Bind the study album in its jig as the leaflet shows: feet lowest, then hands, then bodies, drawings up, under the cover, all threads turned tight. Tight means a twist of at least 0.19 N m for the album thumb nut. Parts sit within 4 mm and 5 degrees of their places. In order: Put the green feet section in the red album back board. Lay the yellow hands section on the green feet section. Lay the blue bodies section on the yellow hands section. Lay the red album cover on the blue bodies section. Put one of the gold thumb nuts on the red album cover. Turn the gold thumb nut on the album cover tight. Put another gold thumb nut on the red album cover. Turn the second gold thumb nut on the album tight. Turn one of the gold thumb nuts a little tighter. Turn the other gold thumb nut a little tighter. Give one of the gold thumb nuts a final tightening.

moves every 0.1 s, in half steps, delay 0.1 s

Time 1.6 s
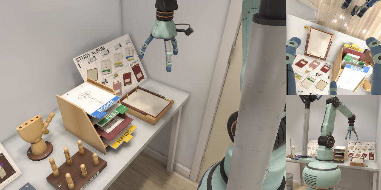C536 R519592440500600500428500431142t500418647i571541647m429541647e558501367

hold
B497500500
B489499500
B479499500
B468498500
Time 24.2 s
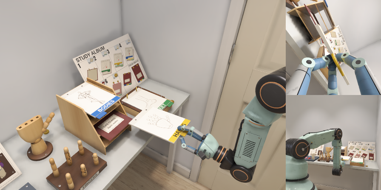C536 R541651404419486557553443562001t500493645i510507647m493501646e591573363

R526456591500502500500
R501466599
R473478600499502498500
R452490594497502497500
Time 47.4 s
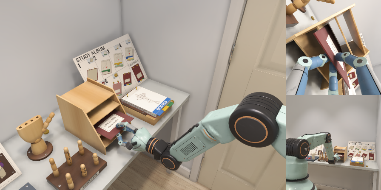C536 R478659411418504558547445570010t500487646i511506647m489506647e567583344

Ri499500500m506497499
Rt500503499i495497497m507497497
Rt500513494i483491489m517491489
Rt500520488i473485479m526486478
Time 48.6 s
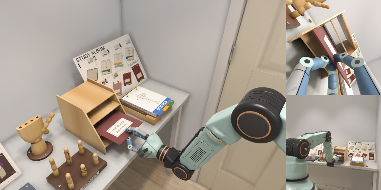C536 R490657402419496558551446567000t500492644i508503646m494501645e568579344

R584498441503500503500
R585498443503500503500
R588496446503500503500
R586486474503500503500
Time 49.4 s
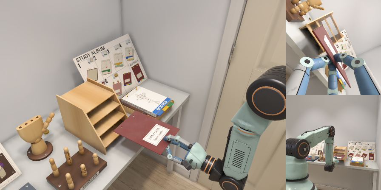C536 R526651391419493558552446566000t500492644i508504646m494501645e578568352

R557458578500500500500
R556456581
R552458582
R537462586500502497500
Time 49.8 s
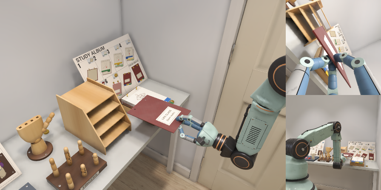C536 R539641408419493558552446566000t500492644i508504646m494501645e593559359

R516470592
R490478596500502497500
R466488595499502496500
R455494592499502496500
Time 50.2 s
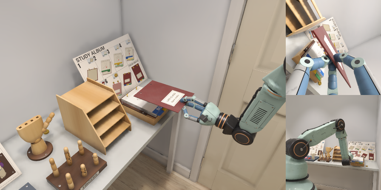C536 R542635428419494559551445566000t500492644i508504646m494501645e601556363

R451496590499502496500
R452496589499502496500
R452498586499502496500
R461506571499502496500
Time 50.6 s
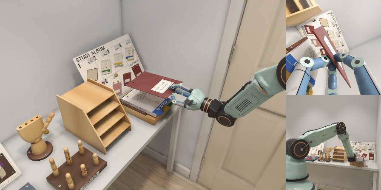C536 R532634448419497559550444566000t500492644i508504646m494501645e600563365

R474518541
R487520519499502498500
R494512505
hold
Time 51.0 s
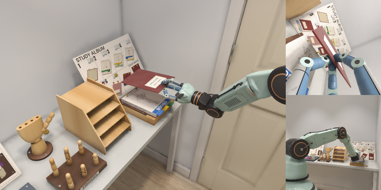C536 R527637459420500560549443566000t500492644i508504646m494501645e599572367

hold
hold
R497522500498500501500
R496544498497500503500
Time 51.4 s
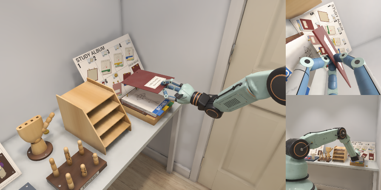C536 R526637459420500560549443566000t500492644i508504646m494501645e599572367

R496562498495502504500
R496566498
R499558498498500501500
R500542500
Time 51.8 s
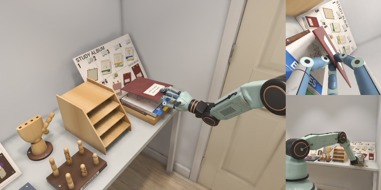C536 R525649459420500560551446567000t500492644i508504646m494501645e597583368

R500522500
hold
R502500499
hold
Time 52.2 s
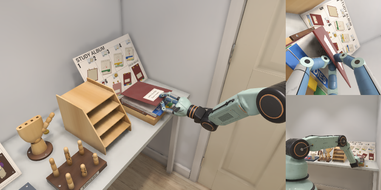C536 R525655459420500560551446567000t500492644i508504646m494501645e597589368

hold
R500504500498500501500
R500510500498498501500
R501514502499498498500
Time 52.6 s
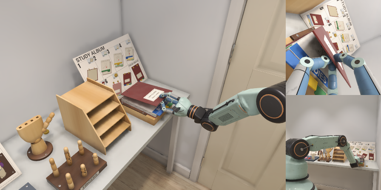C536 R525655459420500560551446567000t500492644i508504646m494501645e597589368

R501514502497500497500
R498508501495500494500
R497504500493500492500
hold
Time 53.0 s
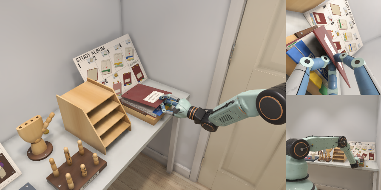C536 R525658459420504560549447569000t500492644i508504646m494501645e598590368

R500500500499500498500
hold
hold
Rt500514492i478488484m522490484
